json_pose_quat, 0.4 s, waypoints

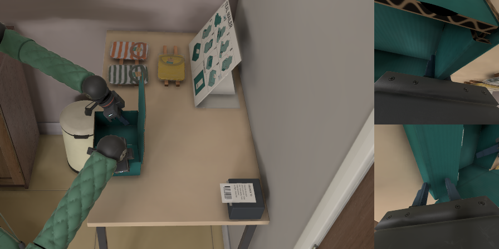R 702 60 860, 21 45 -87, -5 89 45, 42. L 713 294 807, 51 -3 -86, 4 100 -1, 9. Camera 679 -881 2097, 16 65 -74, 99 -14 8
{"right": {"position": [0.702, 0.060, 0.860], "rotation": [0.109, 0.001, 0.966, 0.234], "gripper": 0.042}, "left": {"position": [0.713, 0.294, 0.807], "rotation": [0.266, 0.018, 0.964, -0.008], "gripper": 0.009}}

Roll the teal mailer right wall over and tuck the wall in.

{"right": {"position": [0.702, 0.060, 0.857], "rotation": [0.110, 0.006, 0.973, 0.203]}, "left": {"position": [0.713, 0.292, 0.805], "rotation": [0.262, 0.016, 0.965, -0.014], "gripper": 0.005}}
